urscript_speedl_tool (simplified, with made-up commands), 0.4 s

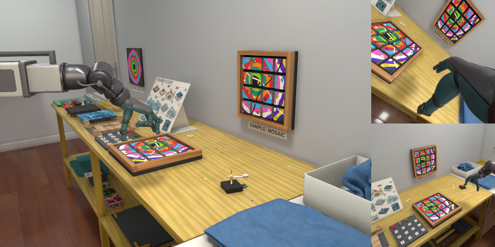R -159 299 991, 0 100 1, 85 -1 53, 93, tips 15 -10 122, 24 103 119, 6 105 123, -8 31 79, -18 32 70. Base. Camera 1289, -1 26 96, 100 4 0

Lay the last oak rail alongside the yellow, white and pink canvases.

speedl(in_tool([-0.026, -0.003, 0.002, 0.01, 0.00, -0.01]), a=5)
rq_move(0)
set_thumb([0.000, 0.000, 0.000])
set_index([0.000, 0.000, 0.000])
set_middle([0.000, 0.000, 0.000])
set_ring([0.000, 0.000, 0.000])
set_little([0.000, 0.000, 0.000])
set_base([0.000, 0.000, 0.000])
